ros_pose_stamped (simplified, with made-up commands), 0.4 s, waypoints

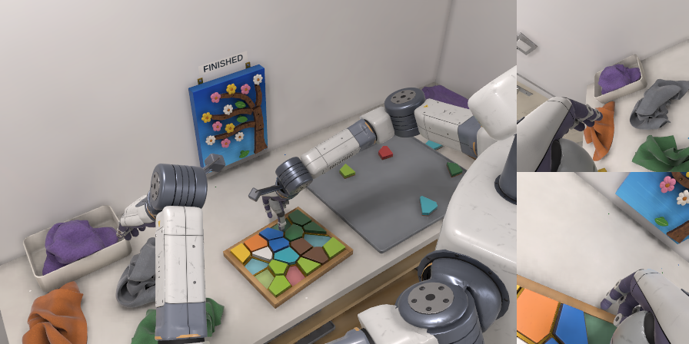R 599 -117 63, -13 6 -99, 89 -43 -14, 34, tips 15 13 124, 15 80 126, 6 43 73, -10 40 64, -22 40 57. L 565 285 357, 0 0 -100, -100 0 0, 96, tips 15 12 123, 21 -106 124, 4 -106 125, -12 -107 122, -28 -104 102. Base. Camera 13 650 1028, 49 -59 -63, -79 -61 -5
right_pose: {position: {x: 0.5995, y: -0.1167, z: 0.0628}, orientation: {x: -0.844, y: -0.532, z: 0.037, w: 0.061}}
right_gripper: {position: 0.0335}
right_thumb: {thumb_x: 0.0152, thumb_y: 0.0132, thumb_z: 0.1244}
right_index: {index_x: 0.0152, index_y: 0.0802, index_z: 0.1256}
right_middle: {middle_x: 0.0061, middle_y: 0.0432, middle_z: 0.0735}
right_ring: {ring_x: -0.0097, ring_y: 0.0403, ring_z: 0.0636}
right_little: {little_x: -0.0220, little_y: 0.0401, little_z: 0.0571}
left_pose: {position: {x: 0.5647, y: 0.2851, z: 0.3574}, orientation: {x: 0.707, y: -0.707, z: 0.000, w: 0.001}}
left_gripper: {position: 0.0960}
left_thumb: {thumb_x: 0.0151, thumb_y: 0.0120, thumb_z: 0.1231}
left_index: {index_x: 0.0211, index_y: -0.1057, index_z: 0.1242}
left_middle: {middle_x: 0.0040, middle_y: -0.1062, middle_z: 0.1253}
left_ring: {ring_x: -0.0125, ring_y: -0.1069, ring_z: 0.1215}
left_little: {little_x: -0.0281, little_y: -0.1044, little_z: 0.1022}
base: {forward: 0.0000, left: 0.0000, turn_left: 0.000}

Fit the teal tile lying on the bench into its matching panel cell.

right_pose: {position: {x: 0.5544, y: -0.2620, z: 0.0687}, orientation: {x: -0.832, y: -0.551, z: 0.030, w: 0.048}}
right_gripper: {position: 0.0351}
right_thumb: {thumb_x: 0.0152, thumb_y: 0.0127, thumb_z: 0.1244}
right_index: {index_x: 0.0152, index_y: 0.0808, index_z: 0.1256}
right_middle: {middle_x: 0.0061, middle_y: 0.0431, middle_z: 0.0740}
right_ring: {ring_x: -0.0097, ring_y: 0.0403, ring_z: 0.0656}
right_little: {little_x: -0.0211, little_y: 0.0390, little_z: 0.0595}
left_pose: {position: {x: 0.5643, y: 0.2840, z: 0.3580}, orientation: {x: 0.707, y: -0.707, z: 0.000, w: 0.000}}
base: {forward: 0.0000, left: -0.0001, turn_left: 0.000}
